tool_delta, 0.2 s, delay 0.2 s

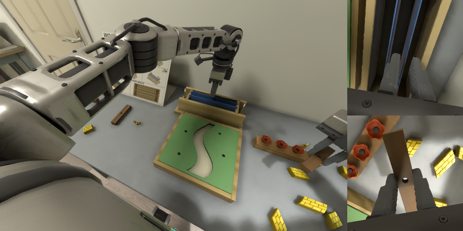R 395 321 150, 0 100 0, 46 0 -89, 23. L 172 330 444, 0 100 0, 41 0 91, 16. Base. Head 26 47. Camera 1298, 0 73 68, 100 0 0

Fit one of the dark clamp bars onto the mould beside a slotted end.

R496401487500501471478 L571468487500500500500 E500500
